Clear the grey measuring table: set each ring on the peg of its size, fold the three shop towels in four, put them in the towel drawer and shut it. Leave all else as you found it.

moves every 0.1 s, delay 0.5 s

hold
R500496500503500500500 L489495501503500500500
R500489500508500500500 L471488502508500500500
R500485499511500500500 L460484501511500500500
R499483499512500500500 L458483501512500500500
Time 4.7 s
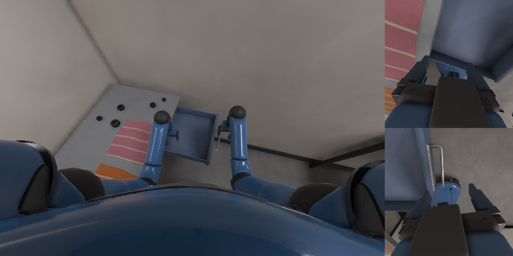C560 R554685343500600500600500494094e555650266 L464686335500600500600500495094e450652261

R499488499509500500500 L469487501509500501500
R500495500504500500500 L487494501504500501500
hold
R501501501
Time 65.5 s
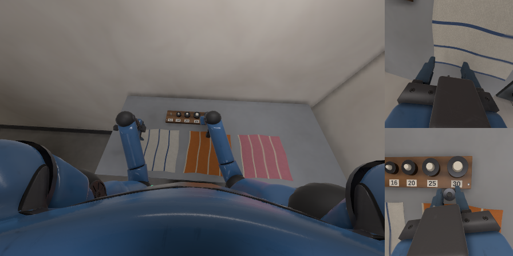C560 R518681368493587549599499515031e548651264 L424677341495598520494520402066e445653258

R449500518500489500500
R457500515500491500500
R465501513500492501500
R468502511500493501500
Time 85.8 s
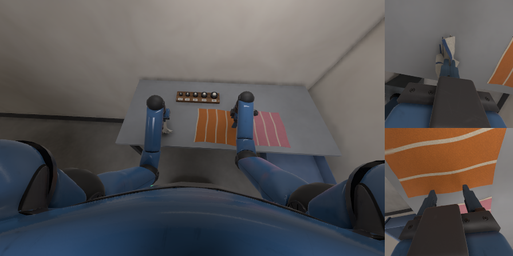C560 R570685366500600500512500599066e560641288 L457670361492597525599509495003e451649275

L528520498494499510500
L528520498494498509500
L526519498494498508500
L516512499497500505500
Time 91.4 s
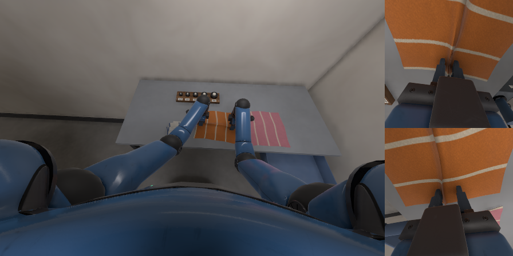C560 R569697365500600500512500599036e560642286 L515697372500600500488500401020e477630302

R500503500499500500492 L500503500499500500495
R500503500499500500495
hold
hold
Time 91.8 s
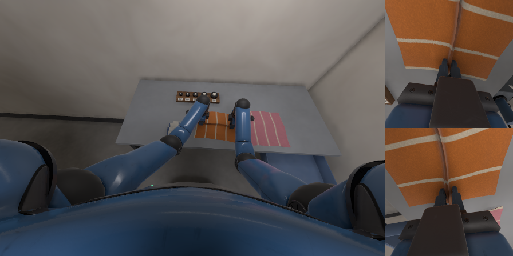C560 R569697365500600500512500599017e560643286 L515697372500600501488501401010e477630302

hold
R500500501501500500500 L500500501
R501485506503500500500 L501485506502500500500
R501466512506500500500 L502466511504500499500
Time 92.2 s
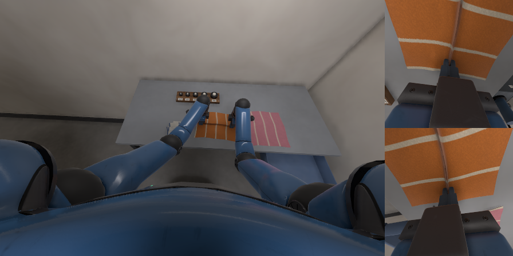C560 R569697365500600500512500599003e560642286 L515697372500600500488500401004e477630302

R501456514507500499500 L502456513505500499500
R501455514507499499500 L502455513505500500500
R502456514507499499500 L502456513504499500500
R502459512507500499500 L503458512504499499500
R501468505509500499500 L502468504507500499500
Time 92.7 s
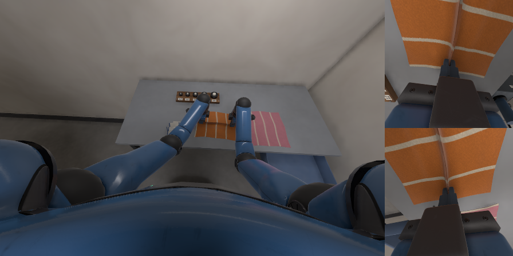C560 R569692366500600503512497599003e560643285 L516692373500600502488502401004e477630301

R499481495510500499500 L500482494509500499500
R498501483508500499500 L498502482508500499500
R497518474507500499500 L497518473508500500500
R496526471507500499500 L496526471508500500500
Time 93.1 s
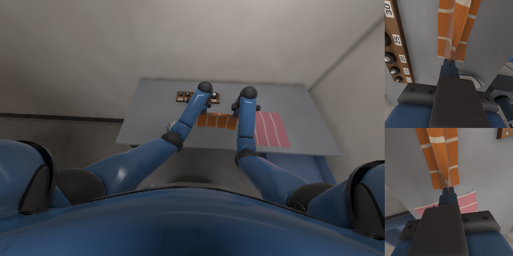C560 R570673373502599515511485598003e560641289 L517672379501600509489509401004e478628304

R497527471506500499500 L497527472508500499500
R497527472506500500500 L497527472508500499500
R497526472506500500500 L497527472508500499500
R497526472506500499500 L497526472508500499500
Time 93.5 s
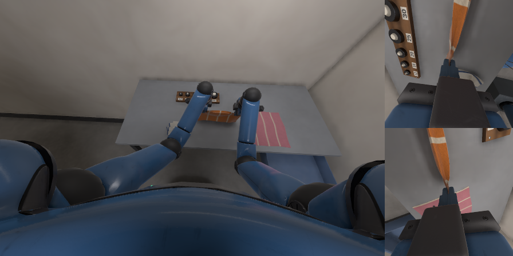C560 R570668369503596527511473596003e560644283 L516668374502598521489521403004e476633298

R497526472506500499500 L497525472508500499500
R496526472506500499500 L497525471508500499500
R497524473506500499500 L497524473507500499500
R498514483504500500500 L498515484
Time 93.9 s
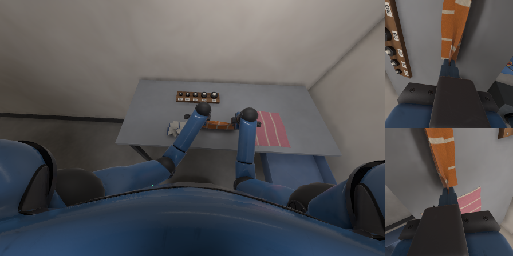C560 R568680356504593536510464593003e557651263 L515680362503594533490533406004e470644281

L499505496501500500500
R500501501 L500501501
hold
hold
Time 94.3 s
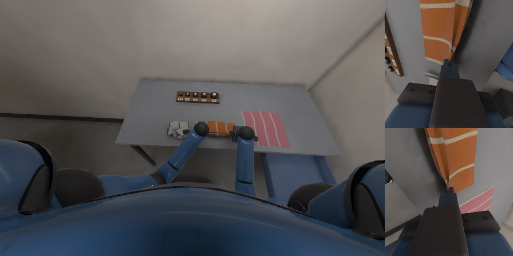C560 R567691344505589544510455589003e555653242 L514691350505589544490545411004e461651265

hold
R500499499 L500499499
R500499499 L500499499
hold
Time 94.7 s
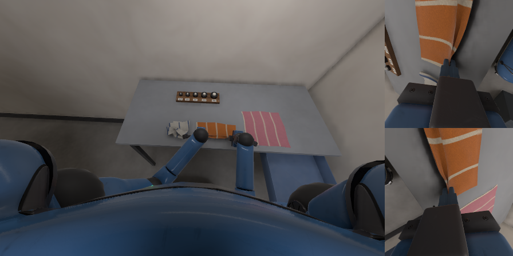C560 R566694341505588547510453588003e554653235 L513694347505589546490547412004e458652260

hold
R500498499500500500523 L500498499500500500523
R500496498 L499496499
R500496498 L499496498
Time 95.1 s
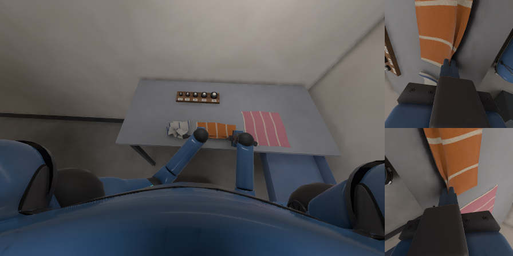C560 R566694341505588547510453588003e554653236 L513694347505589546490546412004e458652261

R499494498500501500540 L499494497500500500540
R496483494499504501540 L495483492500498499540
R493473491498509502538 L489473488499494498500
R489480498496519505500 L480479494496485496500
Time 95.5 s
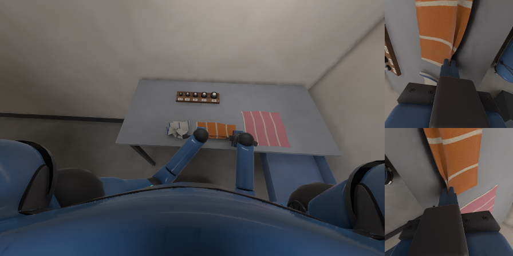C560 R566693341505588546510453588003e554653235 L513693347505589546490546412004e458652260

R486493509494527508500 L473491504494476494500
R485501516493531509500 L469498511493472493500
R485502518492532509500 L467499514493471493500
R484502518493532509500 L467499513493471493500
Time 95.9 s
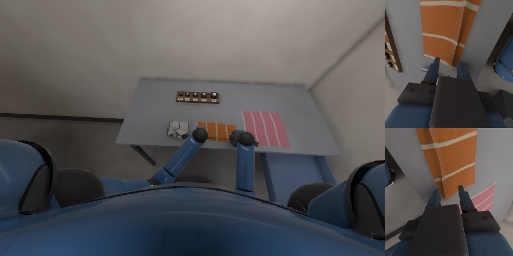C560 R565688339506589545514454588053e554653234 L511688344505589546493546412052e457652259

R483501517493531509500 L468499511494472493500
R483501516493531509500 L468499510494472493500
R483501516493532509500 L468499511494472493500
R482501517493532509500 L468499511493472493500
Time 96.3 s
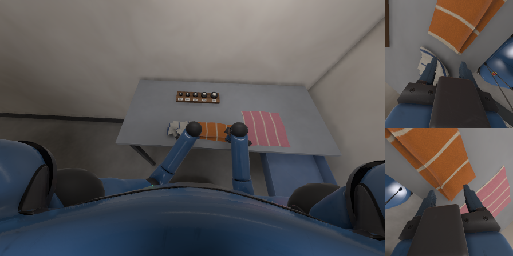C560 R559685343512594533554466577070e555653245 L500683346498592539529537412056e456652261

R481500518493531509500 L468498512493472493500
R482501517493531509500 L469498512494472493500
R483501515494529508500 L469499511494472492500
R490499509496518505500 L469499511493472492500
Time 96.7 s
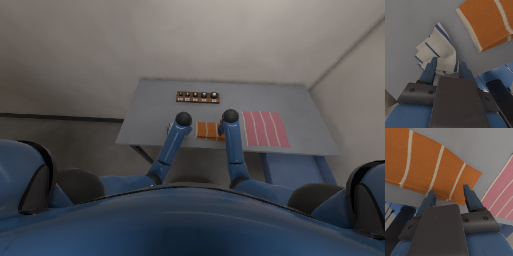C560 R552685350511598517588482545070e553651262 L485683351494596527568524431056e456651266

R497499503499506502500 L472498510494474493500
R500500500 L483498506497484496500
R500500499
L500499500
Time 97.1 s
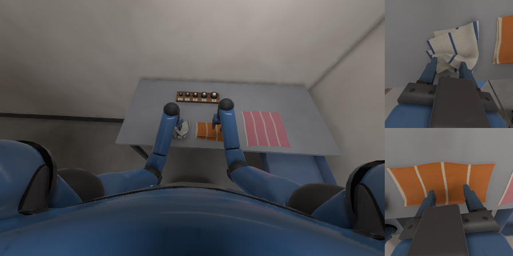C560 R544686358503600502600497500070e551646277 L471683356497599515593509465056e454650272

L501499500500500501500
hold
hold
hold
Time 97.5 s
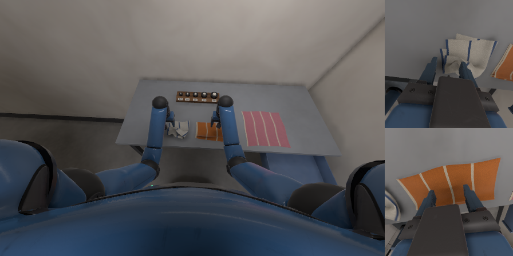C560 R542686359500600500599500489070e551644282 L461682360502600508600499494056e451648279

hold
R499512493
R498523487
R498522488
R499517493500499500500
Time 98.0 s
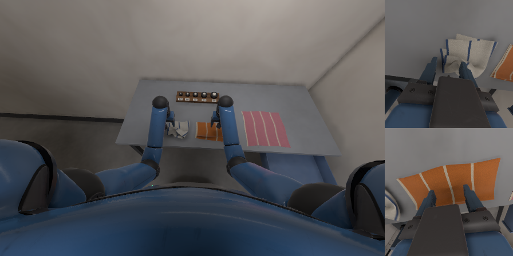C560 R542686359500600500599500489070e551644282 L462682360501600508600499495056e451648279

R499514497
R500511500
R500506500
hold
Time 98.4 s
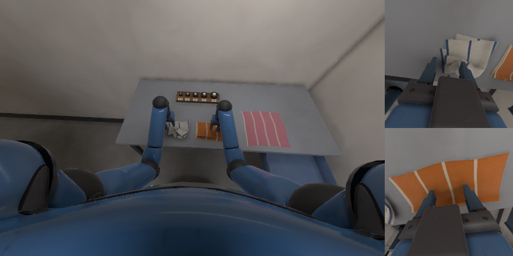C560 R541692356500600500599500489070e551646278 L462682360501600508600499494056e451648279

R500505500500500500490
R500505500500500500490
R500505500500500500490
hold
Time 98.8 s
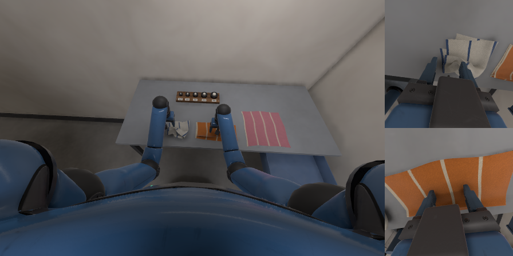C560 R541697355500600500600500490070e551647276 L462682360501600508600499494056e451648280

hold
R501505499499500500490
R501505499499500500490
R500505499500500500490
hold
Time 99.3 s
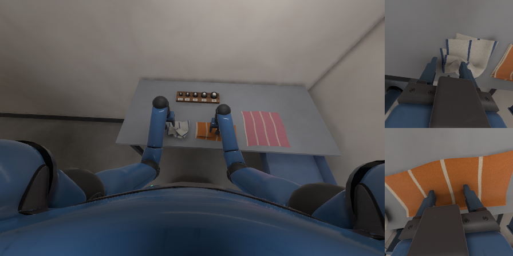C560 R541697355500600501600500490065e551647276 L462682360501600508600499494056e451648280

R501505499499500500490
R501505499499500500490
R500505500500500500490
R500505499500501500490
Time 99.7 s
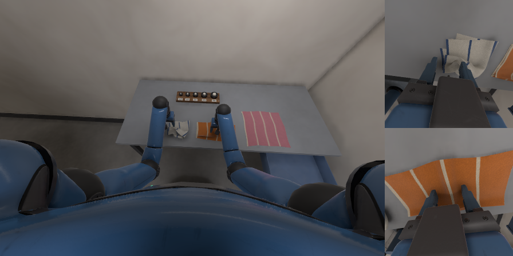C560 R541697355500600500600500490056e551647277 L462682360501600508600499494056e451648280

R501505499499501500490
R501505499499500500490
R500505499500500500490
R500505499500500500490
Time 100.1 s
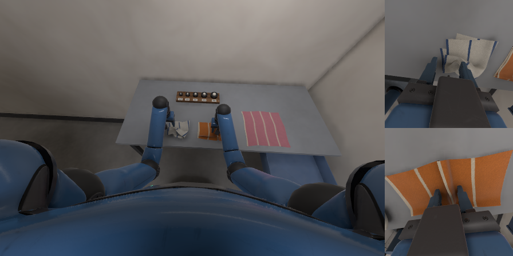C560 R541697355500600500600500490035e551647277 L462682360501600508600499494056e451648280

R500505500500500500492
R500505500499500500492
hold
hold
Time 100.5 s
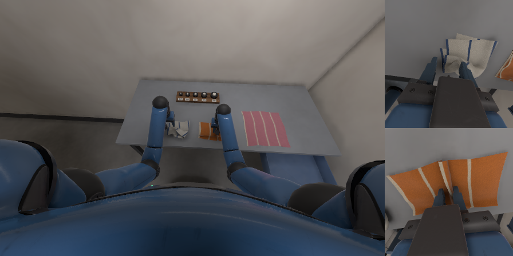C560 R541697355500600500599500490017e551647277 L462682360501600508600499494056e451648280

hold
hold
hold
hold
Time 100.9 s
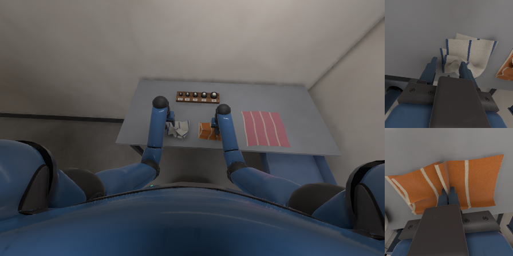C560 R541697356500600500599500490007e551647277 L462682360501600508600499494056e451648280

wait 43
R499502499
R499499499
R500497500
R499492500501500501495
R497479500505500501500
R495466500509500501500
R493459501511500502500
R493457500511500502500
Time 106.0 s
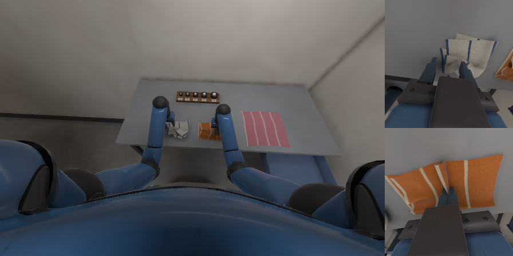C560 R541697355500600500599500490004e551647276 L462682360501600508600499494056e451648280

R493456501512500502500
R495459501511500502500
R506475499507499505500
R518494498502499508500
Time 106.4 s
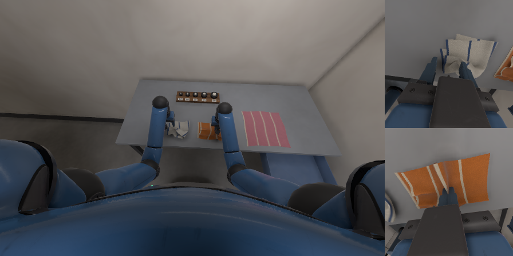C560 R540688355499600507599502490003e551648274 L462682360501600508600499494056e451648279

R525510498498499509500 L500500500
R528520497495499508500
R529524497494499508500
R529523497495498508500
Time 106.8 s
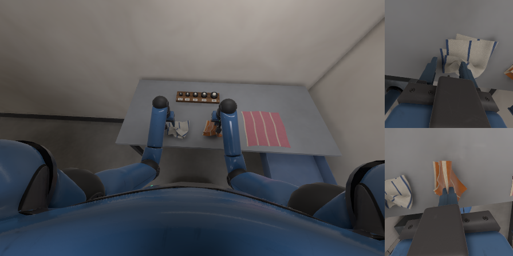C560 R537669355496597525599507491003e551649271 L462682360501600508600499494056e451648279

R529522497495498508500
R529523497494499508500
R529523497494499508500
R529522497495499508500
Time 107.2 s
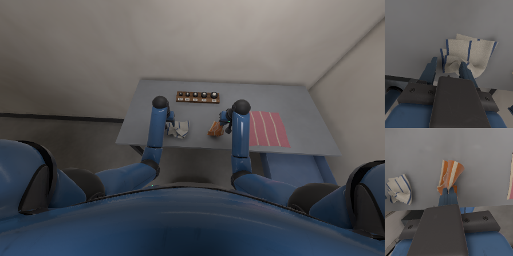C560 R547671354483596523598519492003e555649269 L461682360501600508600499494056e451648280

R529522496495499508500
R527520497495499507500
R517512498496499504500
hold
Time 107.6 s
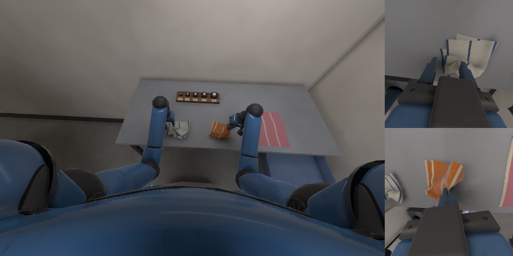C560 R560682353470594514595531492003e561649270 L461682360501600508600499494056e451648280

hold
hold
hold
hold
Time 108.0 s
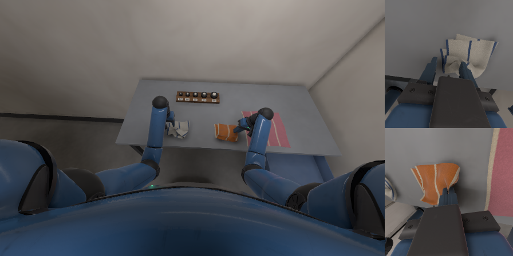C560 R572692352458591506590542491003e567647274 L461682360501600508600499494056e451648279

R501501500
R501501501
hold
hold
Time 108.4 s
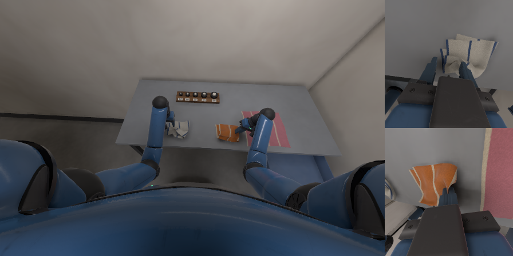C560 R574692352458591504590542491003e568646276 L462682360501600508600499494056e451648279

hold
R500498499500500500523 L502501502499515500460
R501496499 L504501504499529501460
R501496500 L504501505499534502460
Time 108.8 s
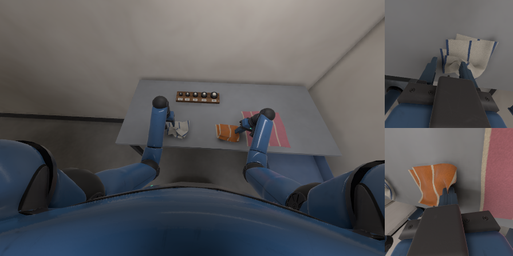C560 R574693352458591504590543491003e568646276 L461682360501600508600499494056e451648279

R502493501501499500540 L503501505499534502500
R509482504506496497540 L503501506499534501462
R515473508511491494536 L504501505499534501500
R509480512510481493500 L503501505499534502500
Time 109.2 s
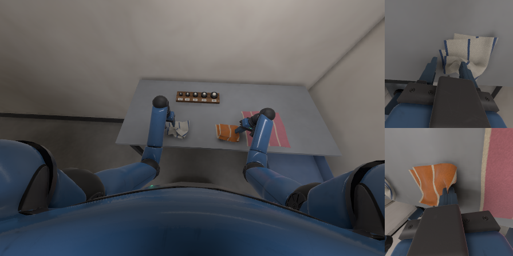C560 R574692352458591504590542491003e568646276 L462682360502600507598499479056e451647280

R500492517507473492500 L503501505499534502500
R495498520505469491500 L504501506499534501500
R494500521504468492500 L504502506499533501500
R493500521503467493500 L503502506499534502500
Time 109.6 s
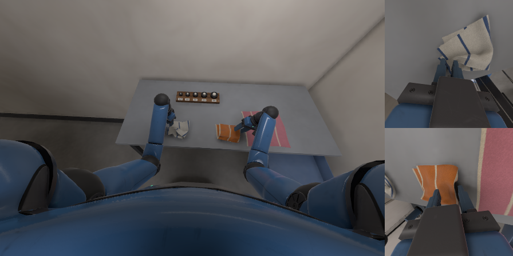C560 R577686353460591508592540497052e569646276 L464683363503600504574501433016e452646284

R494499521502467494500 L502501505499532502500
R494498521501467494500 L502499502500519501500
R494499521502467494500 L501499500500506500500
R494499522504468494500
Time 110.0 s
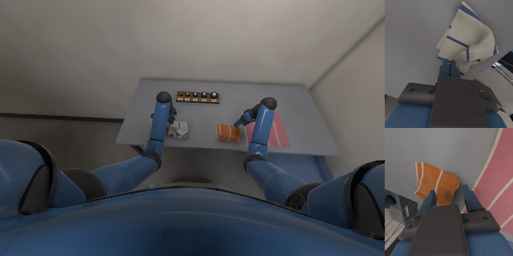C560 R577683361469595503588527539066e569643283 L465684365502600501531501405007e453644287

R494499522506468494500
R495499523507468494500
R495499523507468494500
R494498524507467494500
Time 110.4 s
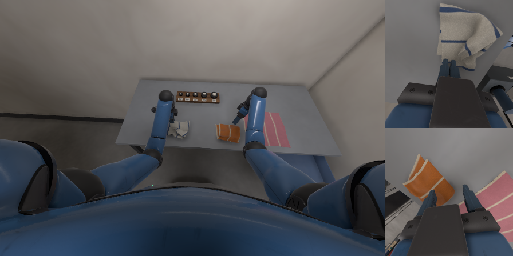C560 R574683370479597492559519578066e568635296 L466684367500600500494500400007e454643290

R494499522507469494500 L500500500
R497499514505482496500
R499499505502494499500
hold
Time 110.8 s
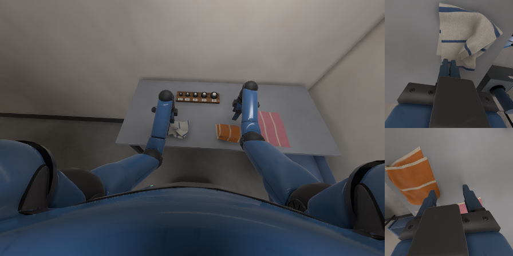C560 R572683380492599494515508598066e565629304 L466684367500600500494500400007e454643290

hold
hold
hold
L499513500496500500500
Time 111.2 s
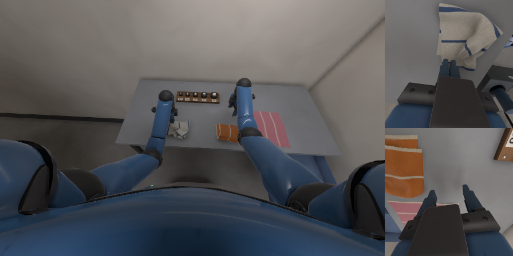C560 R570682388500600500480500598066e562625308 L466684367500600500494500400007e454643290

L500525501493500500500
L500524501494500500500
L500518501497500500500
L500514499
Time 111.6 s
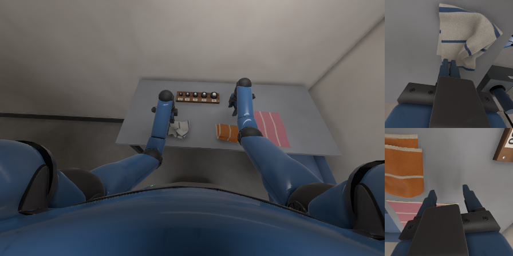C560 R570682388500600500480500598066e562625308 L466684367500600500494500400007e454643290

L500509499500500500514
L500504496
L499502492500500500529
R500500500 L499502491
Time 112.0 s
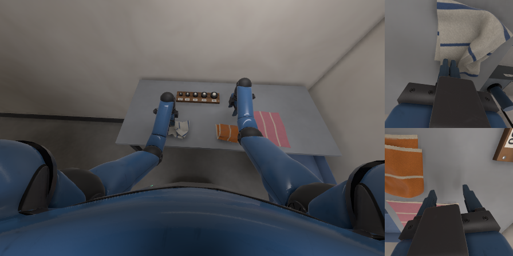C560 R570682388500600500480500598066e562625308 L466693367500600491494491401007e454641293

L499502491500500500540
L499502491500500501530
L499502491499500501530
L500502491499500500500
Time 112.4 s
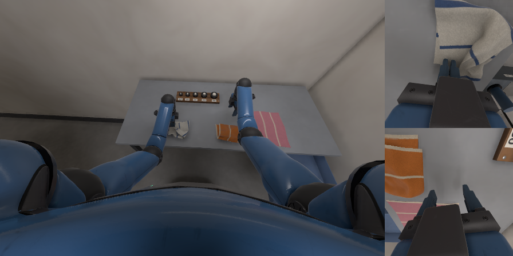C560 R570682388500600500480500598066e562625309 L466696367500600491494491401007e454641293

L500502491499500500517
L499502490
L499502491499500500516
L499502490
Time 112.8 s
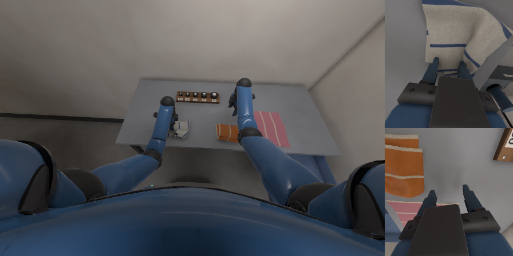C560 R570682388500600500480500598066e562625309 L466696363499600492494492400055e454643290

L499502491
L499502494
hold
hold
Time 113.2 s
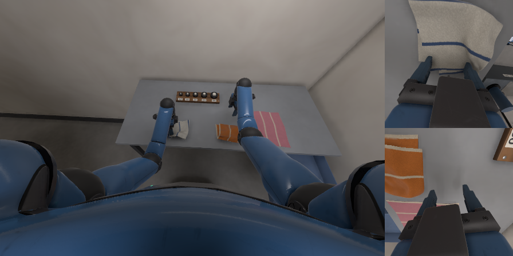C560 R570682388500600500480500598066e562625309 L466695359499600492494492400085e453645286

L498493496502496500494
L497485493504492500490
L495488491503488500487
L494496488501484500488
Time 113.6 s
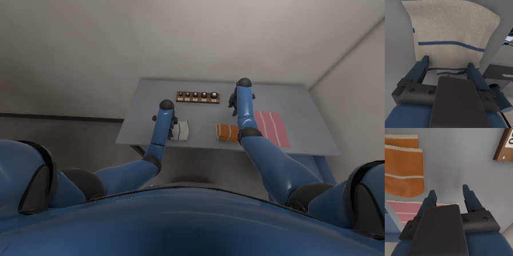C560 R570682388500600500480500598066e562625308 L465695357499600492494492400094e453646283

L493500487501483500500
L493501488500483500491
L494501489500484500500
L494503490500485500500
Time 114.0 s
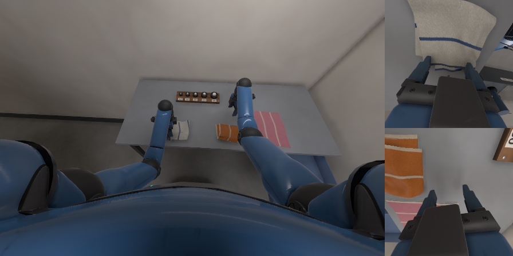C560 R570682388500600500480500598066e562625308 L465691355500600496503496400081e452647280

L496508493500490500500
L498513496500496500500
L499513498
L499510499
